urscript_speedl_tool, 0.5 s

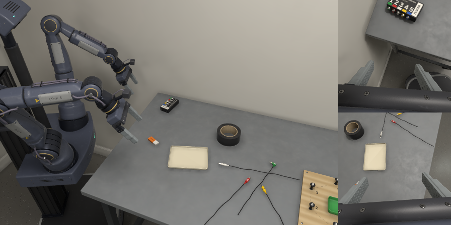R -158 725 812, 57 82 -1, -4 1 -100, 110. L -246 915 1378, 43 90 2, -17 10 -98, 83. Base. Camera 1030, -3 63 78, 100 5 0

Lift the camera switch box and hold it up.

speedl(in_tool([0.005, 0.007, -0.001, 0.00, 0.01, -0.03]), a=5) # right
rq_move(0) # right
speedl(in_tool([0.075, 0.046, 0.040, 0.09, -0.18, 1.54]), a=5) # left
rq_move(63) # left
set_base([0.000, 0.000, 0.000])
